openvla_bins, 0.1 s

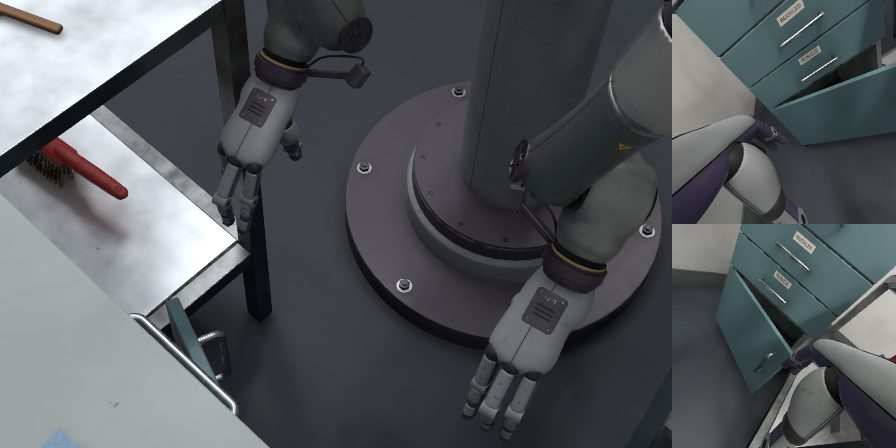R -88 -48 1411, 0 55 83, -56 69 -46, 106, tips 16 -12 136, 28 115 137, 6 116 138, -11 31 89. L 190 162 1233, 0 55 83, 56 -69 46, 106, tips 17 12 136, 28 -115 137, 5 -116 138, -18 -116 134. Camera 1620, 0 -55 -83

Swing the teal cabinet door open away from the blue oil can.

132 135 125 129 122 125 216 128 131 128 128 125 128 128 125 128 128 128 128 128 128 128 128 128 128 255 128 128 128 128 128 128 128 128 128 128 128 128
